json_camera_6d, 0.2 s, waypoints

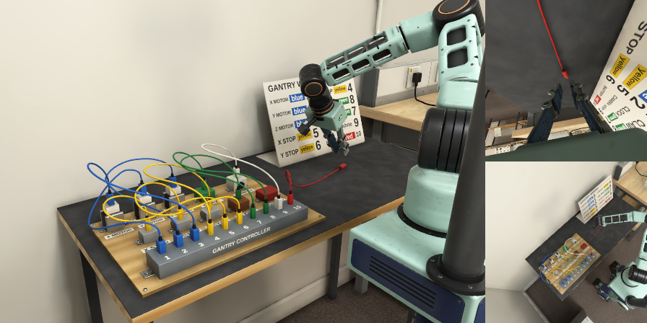R 296 -42 1275, 41 60 69, -71 -26 65, 21. Base. Camera 514, -1 -93 -37
{"arm": {"position": [0.296, -0.042, 1.275], "rotation": [-0.573, 0.756, -0.316, -0.709, -0.264, 0.654], "gripper": 0.021}, "base": [0.000, 0.000, 0.000]}

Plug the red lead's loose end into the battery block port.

{"arm": {"position": [0.298, -0.021, 1.282], "rotation": [-0.449, 0.875, -0.182, -0.734, -0.244, 0.634], "gripper": 0.021}, "base": [0.000, 0.000, 0.000]}
